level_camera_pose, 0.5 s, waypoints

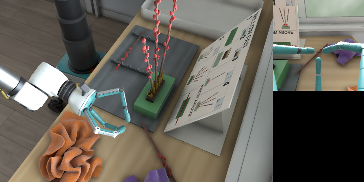R -26 664 337, 85 30 -43, -53 48 -70, 22, tips 0 -17 167, 15 9 167, -15 8 168. Camera 788, -2 81 58, 100 2 0
R493666334585530457447548430022t500500500i500500500m500500500

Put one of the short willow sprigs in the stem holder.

R487675319564570468425547453022
